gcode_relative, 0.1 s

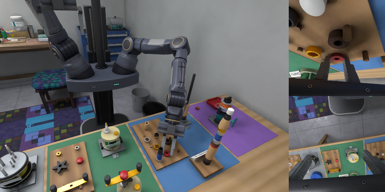R 364 -150 441, 0 0 -100, 0 100 0, 110. L 704 168 25, 54 -36 -76, 56 83 0, 27. Base. Camera 1049 -100 583, -77 32 -56, 35 93 6

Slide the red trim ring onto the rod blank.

T2 G91 G1 X-0.5 Y1.3 Z13.0 A-0.2 B0.1 C0.5 S0.0
